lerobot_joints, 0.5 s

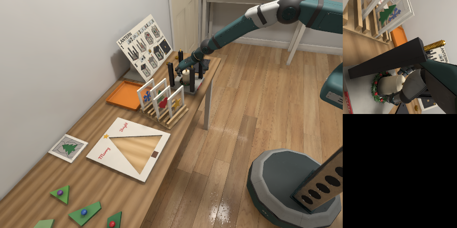R joints -25 74 56 9 -31, 751 317 885, 26 -22 -94, 65 76 0, 61, tips 15 7 125, 21 84 126, 4 83 126. Torso joints 740. Base. Camera 27 901 1567, 57 -35 -74, -60 -79 -9
{"j1.pos": -25.0, "j2.pos": 73.8, "j3.pos": 55.7, "j4.pos": 9.1, "j5.pos": -30.9, "grip.pos": 64, "thumb_x.pos": 14.8, "thumb_y.pos": 7.4, "thumb_z.pos": 124.9, "index_x.pos": 21.2, "index_y.pos": 83.8, "index_z.pos": 125.6, "middle_x.pos": 3.9, "middle_y.pos": 83.5, "middle_z.pos": 125.6, "t1.pos": 740.2, "forward.pos": 0.0, "left.pos": 0.0, "turn_left.pos": 0.0}

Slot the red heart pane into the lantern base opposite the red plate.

{"j1.pos": -25.0, "j2.pos": 69.5, "j3.pos": 58.7, "j4.pos": 10.5, "j5.pos": -30.9, "grip.pos": 65, "thumb_x.pos": 15.0, "thumb_y.pos": 7.6, "thumb_z.pos": 124.8, "index_x.pos": 21.1, "index_y.pos": 86.2, "index_z.pos": 125.5, "middle_x.pos": 3.9, "middle_y.pos": 86.2, "middle_z.pos": 125.5, "t1.pos": 740.2, "forward.pos": 0.0, "left.pos": 0.0, "turn_left.pos": 0.0}
